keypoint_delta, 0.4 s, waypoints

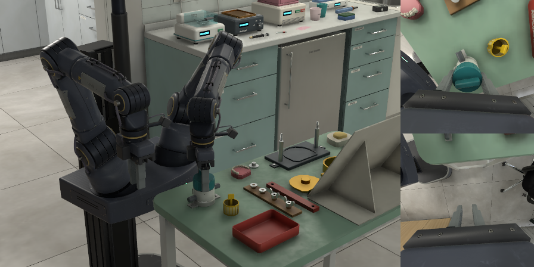R -170 714 1345, 0 100 0, 60 0 -80, 23. L -3 816 1531, 0 100 0, 15 0 -99, 61. Camera 1742, -1 40 92, 100 1 0

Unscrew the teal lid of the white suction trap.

R500500500 L500500501545499543454499454
